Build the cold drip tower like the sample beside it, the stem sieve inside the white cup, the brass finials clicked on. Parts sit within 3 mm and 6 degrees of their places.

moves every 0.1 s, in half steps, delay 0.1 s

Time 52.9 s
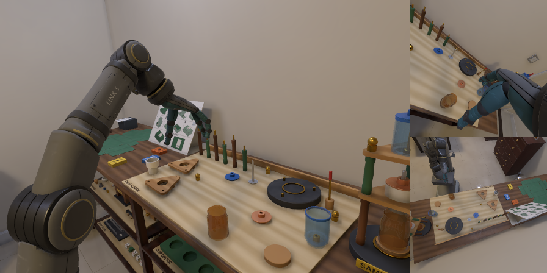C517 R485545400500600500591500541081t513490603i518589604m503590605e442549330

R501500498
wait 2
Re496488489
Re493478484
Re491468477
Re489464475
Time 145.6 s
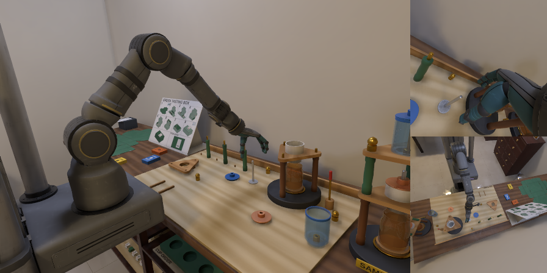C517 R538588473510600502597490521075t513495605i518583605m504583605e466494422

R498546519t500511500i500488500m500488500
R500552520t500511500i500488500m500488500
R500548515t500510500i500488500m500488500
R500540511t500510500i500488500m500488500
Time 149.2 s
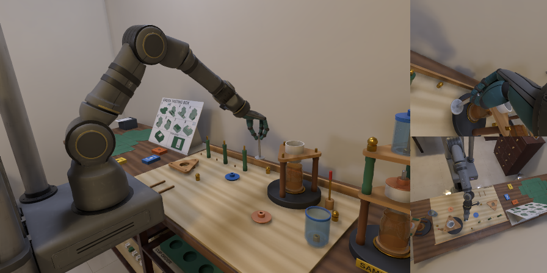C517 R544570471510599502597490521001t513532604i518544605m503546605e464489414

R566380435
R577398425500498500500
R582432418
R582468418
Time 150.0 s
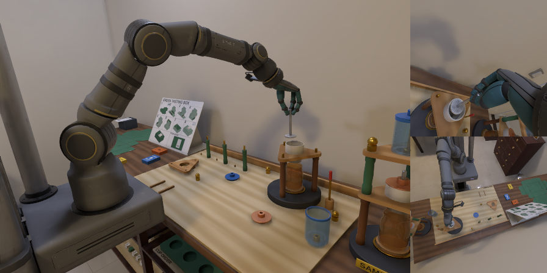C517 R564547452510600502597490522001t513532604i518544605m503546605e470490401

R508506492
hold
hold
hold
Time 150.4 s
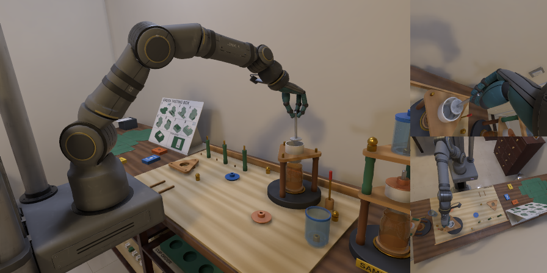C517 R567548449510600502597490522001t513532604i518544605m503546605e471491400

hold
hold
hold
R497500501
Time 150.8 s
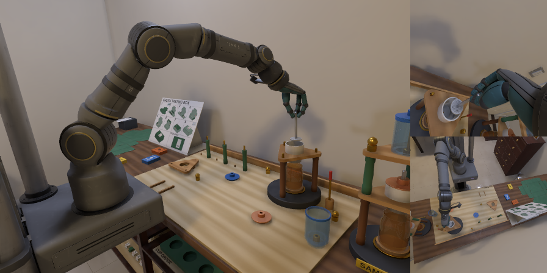C517 R567548449510599502597490522001t513532604i518544605m503546605e471491401

hold
hold
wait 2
R499516502
R496534505
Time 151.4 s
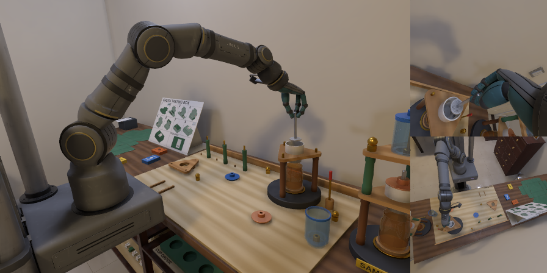C517 R567548449510599502597490522001t513532604i518544605m503546605e471491401

R496544505
R497542503
R497530501
R500516500
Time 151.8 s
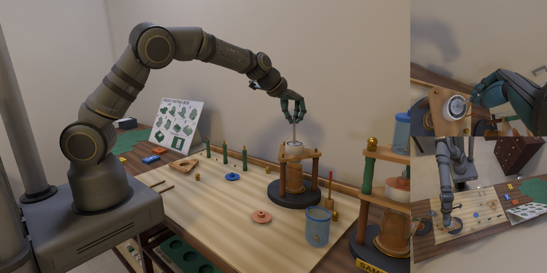C517 R566554449510599502597490522001t513532604i518544605m503546605e471491401

R500506500
hold
hold
R500500500
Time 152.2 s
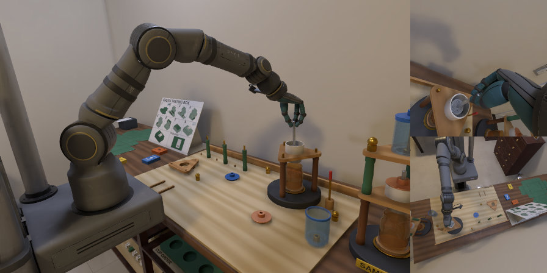C517 R566556449510599502597490522001t513532604i518544605m503546605e471492402

R500504500
R500510500
R501514498
R501516498
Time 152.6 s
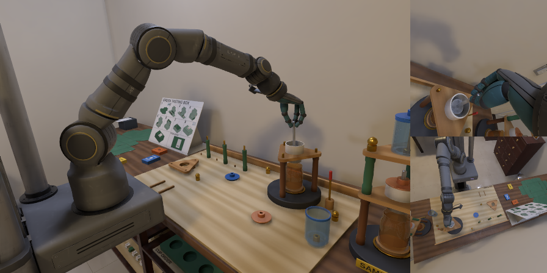C517 R566556449510599502597490522001t513532604i518544605m503546605e472492402

R501514498
R500514500
R501514498
R501516498502500501500
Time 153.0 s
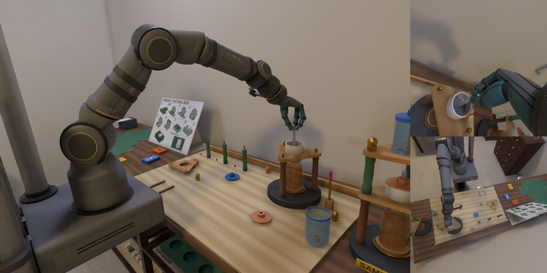C517 R566559449510599502597490522001t513532604i518544605m503546605e472492402

R501516498
R501516498
R501514498502500501500
R501514498502500501500
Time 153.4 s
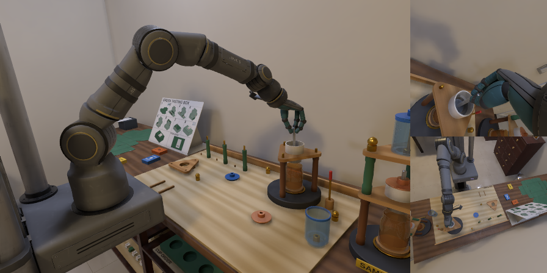C517 R566562449510600503597490522001t513532604i518544605m503546605e473493402

R501516498504500502500
R502516496
R502516496
R501516498502500501500
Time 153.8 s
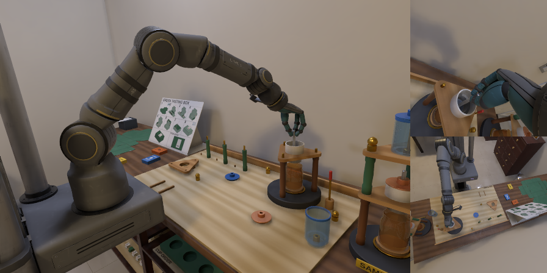C517 R566564449509600504597490522001t513532604i518544605m503546605e473493402

R501512498
R500508500
hold
hold
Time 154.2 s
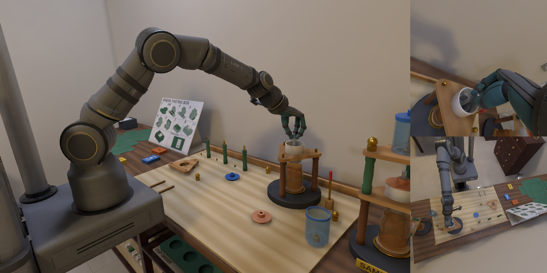C517 R567566449509600505597491522001t513532604i518544605m503546605e474494402

hold
Rt500501500m500499500
R500498500t500501500i500499500m500499500
R500496500t500499500i500501500m500501500
R501492498t500498500i500502500m500502500
R499478497t500497500i500503500m500503500
R497462497t500497500i500504500m500503500e491490485
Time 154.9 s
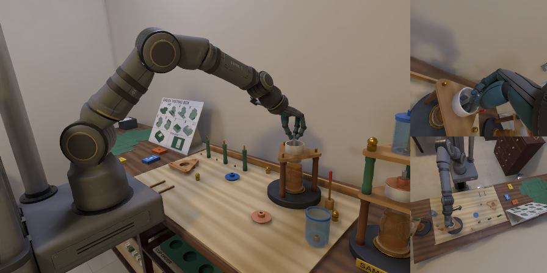C517 R567566449509600505597491522003t513531604i518545605m503547605e474494402

R495456498500502500500t500492500i500510500m500508500
R491456496500504500500t500487500i500515500m500513500
R474462489500512500500t500483500i500518500m500517500
R453470479499520502500t500485500i500515500m500515500
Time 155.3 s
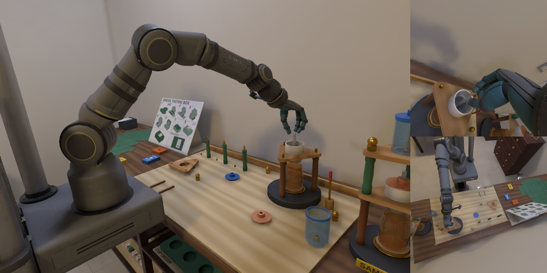C517 R566560448509600505597491521019t513523604i518555605m503555605e472492400

R421490465499528502500m500509500
R398512454498532504500
R389544450498532504500
R394570448499532506500
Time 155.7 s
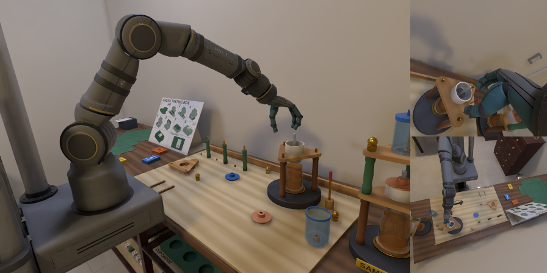C517 R556558444509600503599491509047t513509604i518569605m503570605e462485401

R408594446499530506500
R422608443499528506500
R437618439498526505500e509506515
R451622434499526508500
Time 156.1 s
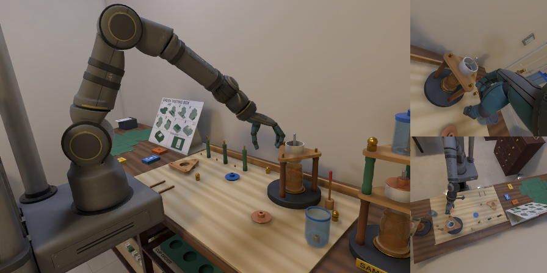C517 R541570435507600502599494492048t513509604i518569605m503570605e454481404

R464622429499526508500
R473620427499524506500
R480610432499522506500
R486596439500518504500
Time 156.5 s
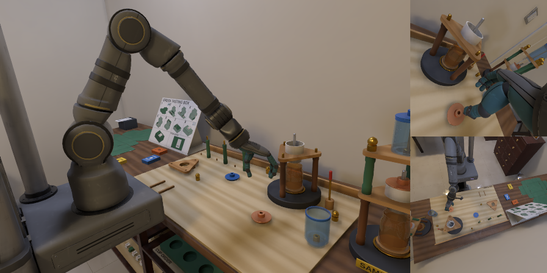C517 R534587426503600500598497480048t513509604i518569605m503570605e459484406

R491574452500514504500
R494552464501510503500
R496530479
hold
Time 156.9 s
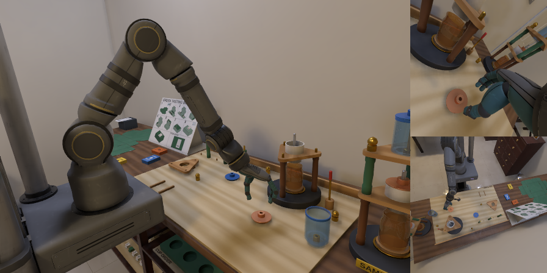C517 R532602416500600500596500471048t513509604i518569605m503570605e467489408

hold
hold
hold
R504510506t500504500i500497500m500497500
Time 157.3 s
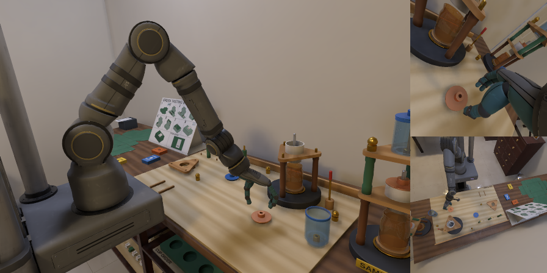C517 R532604415500600500595500469048t513509604i518569605m503570605e468490408

R506522511t500506500i500495500m500495500
R507534514t500506500i500495500m500495500
R506538516t500505500i500495500m500495500
R505540513t500504500i500495500m500495500
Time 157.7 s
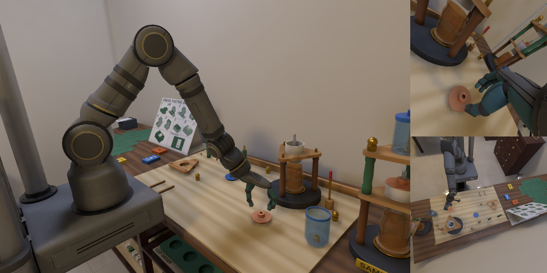C517 R532607416500600500595500469040t513513604i518565605m503566605e470492408

R505540513t500504500i500495500m500495500
R505536509t500504500i500496500m500495500
R504528506t500504500i500496500m500495500
R503516503t500504500i500496500m500495500
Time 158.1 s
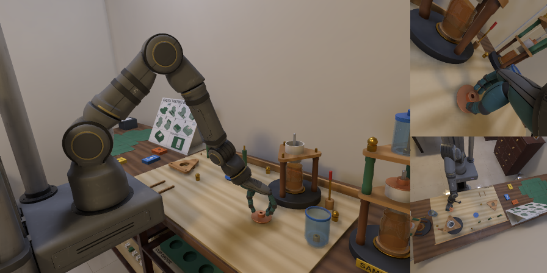C517 R533614418500600500595500469028t513518605i518559605m503559605e474496410

Rt500504500i500496500m500495500
Rt500505500i500496500m500495500
Rt500505500i500496500m500495500
Rt500505500i500496500m500495500
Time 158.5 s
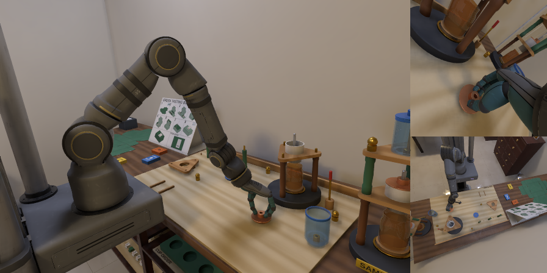C517 R533615418500600500595500469018t513523605i518554605m503553605e476498410

Rt500501500i499500500m500499500
Rt500505498i499498499m500499499
R500502500t500510497i499495498m500498498
R500498500t501512496i500493498m500497498
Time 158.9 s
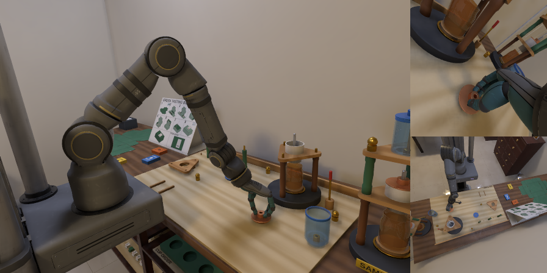C517 R533615418500600500595500469016t513524605i517554605m503552605e476498410

R501480503t500510497
R501456507498498499500m500496499
R500424524498494499500
R500398544500490500500
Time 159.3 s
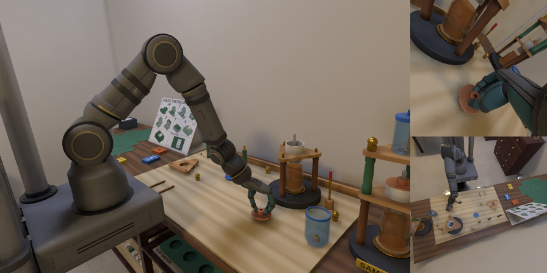C517 R533612419500600500595500470015t513525604i518553605m503552605e474496410

R503380563500486500500
R506374575499482502500
R511370577499480502500
R520368579499478502500
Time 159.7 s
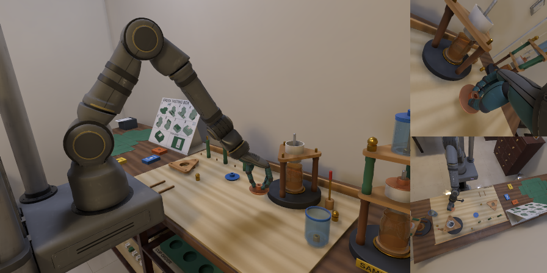C517 R534594428501600499597499477014t513525604i518553605m503551605e464487409

R532366571502476501500
R546368564502474501500
R561372554502472501500
R578378546500470500500
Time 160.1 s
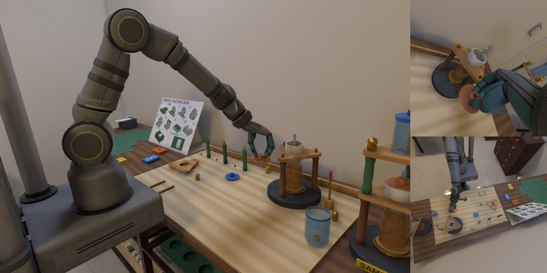C517 R539573439501600500599499489014t513525604i518553605m503551605e457483406

R596388536500468500500
R608404528500466500500
R612432524500466500500e579550480
R607462519500466500500
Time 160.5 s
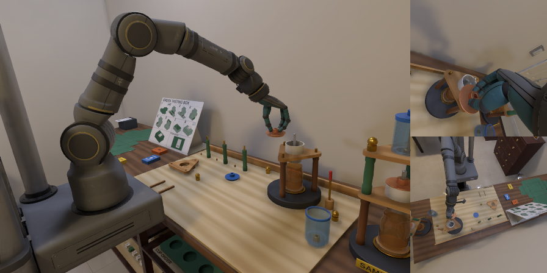C517 R553556446500600500600500506014t513525604i518553605m503551605e462485403

R586492512500472500500
R560508507501480498500
R533512504501488498500
hold
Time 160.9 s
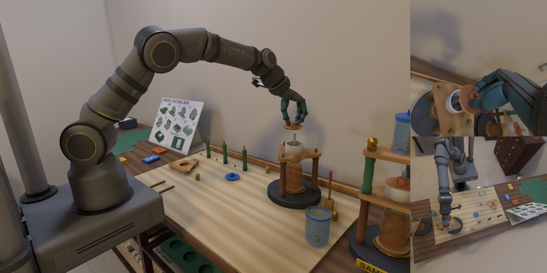C517 R566554448500600500598500520014t513525604i518553605m503551605e474493401

hold
hold
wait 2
R500502500501500498500
R499504502500500496500
